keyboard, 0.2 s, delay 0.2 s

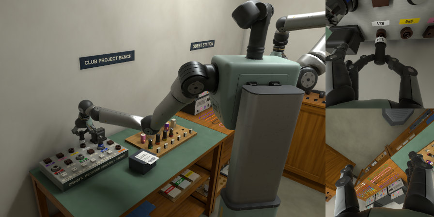R 653 344 1365, 0 100 0, -99 0 -14, 126, tips 0 -75 145, 23 74 147, 0 74 147, -23 74 147. L -450 693 1250, -30 87 39, -77 2 -64, 18, tips 0 19 143, 23 -78 145, 0 -17 145, -23 -77 145. Base. Camera 845, 1 38 92, 100 -4 0

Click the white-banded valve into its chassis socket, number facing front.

L> f4 x15 thumb 0 10 9 index 0 1 0 middle 0 -12 15 ring 0 2 1
